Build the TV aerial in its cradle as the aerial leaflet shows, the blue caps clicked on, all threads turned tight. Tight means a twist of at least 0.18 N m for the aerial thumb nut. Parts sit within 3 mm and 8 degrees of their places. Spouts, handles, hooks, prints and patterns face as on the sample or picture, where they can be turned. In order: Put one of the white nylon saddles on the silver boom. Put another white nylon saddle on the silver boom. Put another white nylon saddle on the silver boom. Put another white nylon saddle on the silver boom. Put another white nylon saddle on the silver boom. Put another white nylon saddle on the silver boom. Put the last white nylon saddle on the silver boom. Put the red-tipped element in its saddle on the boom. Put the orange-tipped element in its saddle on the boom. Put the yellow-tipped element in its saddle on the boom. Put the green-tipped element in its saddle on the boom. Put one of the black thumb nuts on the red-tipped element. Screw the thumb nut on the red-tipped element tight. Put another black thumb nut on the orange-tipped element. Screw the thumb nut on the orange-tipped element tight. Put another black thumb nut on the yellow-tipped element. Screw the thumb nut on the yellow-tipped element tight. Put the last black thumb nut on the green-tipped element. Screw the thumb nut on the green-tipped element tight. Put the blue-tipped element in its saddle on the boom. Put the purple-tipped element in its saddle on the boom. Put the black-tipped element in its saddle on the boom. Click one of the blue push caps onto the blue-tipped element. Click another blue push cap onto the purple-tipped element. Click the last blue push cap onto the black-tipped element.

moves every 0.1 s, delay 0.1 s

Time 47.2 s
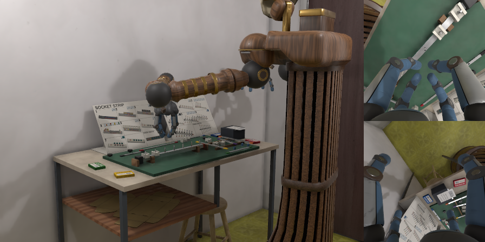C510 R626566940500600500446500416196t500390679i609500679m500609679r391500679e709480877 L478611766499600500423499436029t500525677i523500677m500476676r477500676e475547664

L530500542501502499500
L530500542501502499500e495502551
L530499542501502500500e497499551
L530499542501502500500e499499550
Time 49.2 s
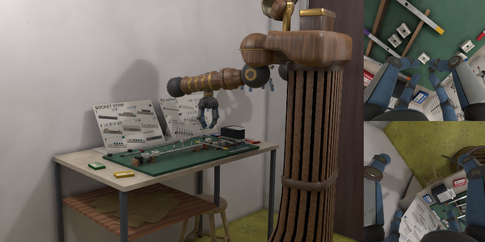C510 R626566939500600500446500416196t500390679i609500679m500609679r391500679e709479877 L538616857500600500415500447038t500529679i529500679m500471679r471500679e493549762

L500499498
hold
hold
hold
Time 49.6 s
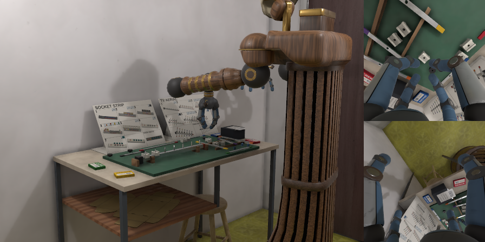C510 R626566939500600500446500416196t500390679i609500679m500609679r391500679e709479877 L539616857500600500415500447038t500529679i529500679m500471679r471500679e493549762

L500498498
hold
hold
hold
L500509499e503501504
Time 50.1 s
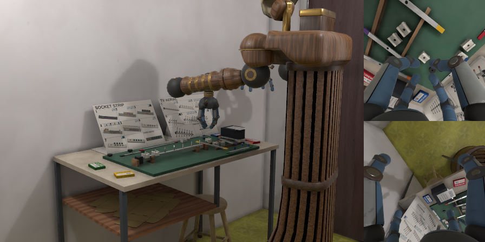C510 R626566939500600500446500416196t500390679i609500679m500609679r391500679e709480877 L539616857500600500415500447038t500529679i529500679m500471679r471500679e493549762

L501520499
L501527499500499500500
L500530499
L500528498500499500500
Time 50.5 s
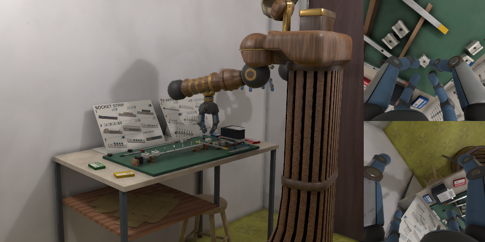C510 R626566939500600500446500416196t500390679i609500679m500609679r391500679e709480877 L539624857500600500415500447038t500529679i529500679m500471679r471500679e494552762

L501522498
L501516498e503506501
L500511499t500497500i497500500m500503500r503500500
L500505499t500491500i492500500m500508500r508500500
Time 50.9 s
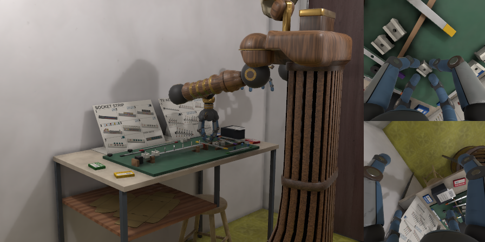C510 R626566939500600500446500416196t500390679i609500679m500609679r391500679e709479877 L539634857500600499416500446038t500529679i529500679m500471679r471500679e495558762

Lt500495499i497500499m500504499r503500499
L500500499t500495498i493500497m500507497r507500497
Lt500493496i488500494m500511494r512500494
Lt500489494i482500491m500516492r518500491
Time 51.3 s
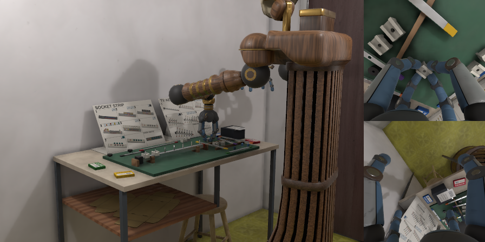C510 R626566939500600500446500416196t500390679i609500679m500609679r391500679e709479877 L539636857500600500416500446026t500522678i524500678m500477678r476500678e496558762

hold
L500497498m500514493r516500492
L500489498t500491495
L500479498
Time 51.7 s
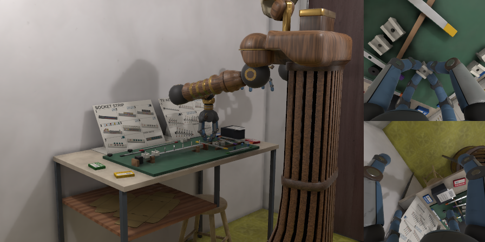C510 R626566939500600500446500416196t500390679i609500679m500609679r391500679e709479877 L539635857500600500416500446023t500521678i523500678m500479677r477500678e496558762

L497466494500499500500
L493458487500498500500e489480493
L486461476500498500500e482481482
L479468466500498500500e478486473
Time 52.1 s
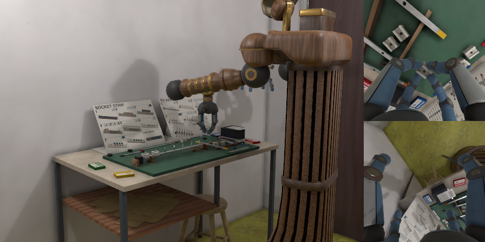C510 R626566940500600500446500416196t500390679i609500679m500609679r391500679e709479877 L536620853500600500417500444023t500521678i523500678m500479677r477500678e492552759

L475478459500498500500e477492466
L473486456499498500500e478497461
L472493455499498499500e480502458
L472497454499498499500e482502457
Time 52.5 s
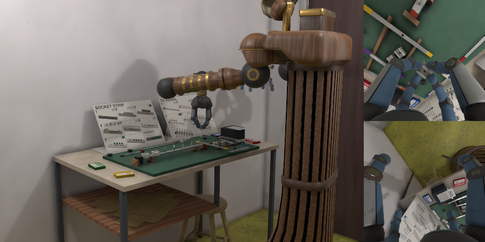C510 R626566939500600500446500416196t500390679i609500679m500609679r391500679e709479877 L525612836499600501419500442023t500521678i523500678m500479677r477500678e482548743

L472499454499498500500e483501454
L472500454499498500500e486502454
L471500454499498500500e489504453
L471500454499497500500e491502452
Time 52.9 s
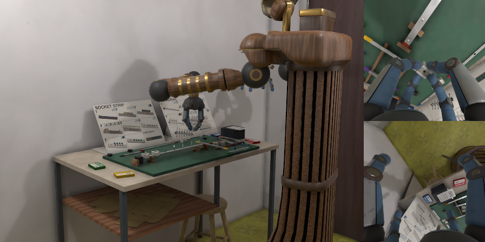C510 R626566939500600500446500416196t500390679i609500679m500609679r391500679e709480877 L513612816500600501420500439023t500521678i523500678m500479677r477500678e474549722

L472500454e493499452
L472500455499498500500e495500450
L472500455499498500500e498500451
L472500455499498500500e501501451
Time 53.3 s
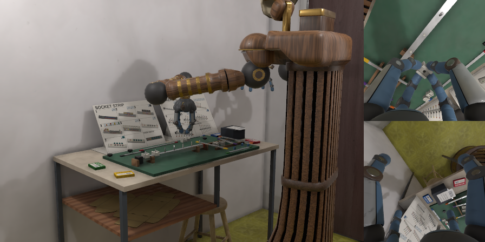C510 R626566939500600500446500416196t500390679i609500679m500609679r391500679e709480877 L501612796500600501423500437023t500521678i523500678m500479677r477500678e471549698

L472500455499498500500e503499451
L472501455499498500500e506500453
L472503455499498500500e508500452
L473505456500497500500e510499454
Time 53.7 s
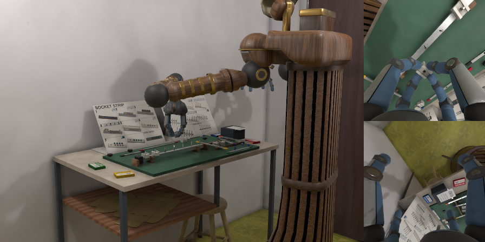C510 R626566939500600500446500416196t500390679i609500679m500609679r391500679e709480877 L489612776500600500424500435023t500521678i523500678m500479677r477500678e473550675

L475507460
L479508465499499500500
L485508474499499500500
L490507483
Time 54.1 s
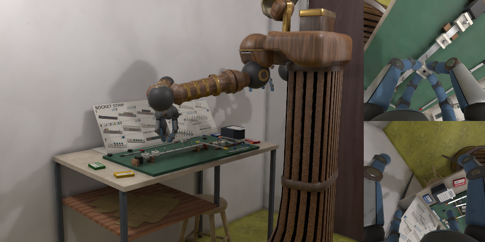C510 R626566939500600500446500416196t500390679i609500679m500609679r391500679e709480877 L478616759500600500426500432023t500521678i523500678m500479677r477500678e479550656

L495504492
L499500497
hold
hold
